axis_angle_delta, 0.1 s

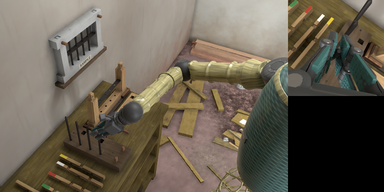R 789 -60 203, 69 4 -72, 6 -100 0, 9. Base. Camera 489 704 1214, 9 -72 -69, -98 -17 4

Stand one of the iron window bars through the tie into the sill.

position: 0.0 -0.2 3.3; rotation: 0.04 0.02 -1.00 0.5; gripper: 0.0
base: 0.0 0.0 0.0
